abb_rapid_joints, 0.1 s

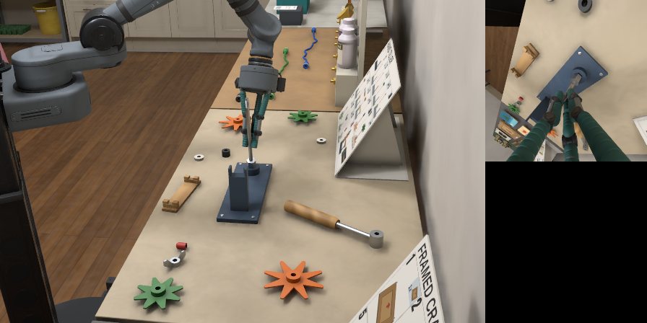R joints 1 9 53 93 -45 61 31, 536 -172 106, -29 -33 -90, 52 73 -44, 12. Torso joints 824. Base. Camera 43 -1511 792, 29 84 -46, 94 -35 -4
MoveAbsJ [1.2,8.6,53.4,92.6,-44.9,60.7,31.2], vmax, fine, tool0;
g_MoveTo 12.2;
Set_torso [824.2];
Set_base [0.0,0.0,0.0];

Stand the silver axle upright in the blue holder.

MoveAbsJ [-0.5,6.9,57.4,87.6,-50.1,67.8,33.6], vmax, fine, tool0;
g_MoveTo 6.6;
Set_base [0.0,-0.1,0.0];
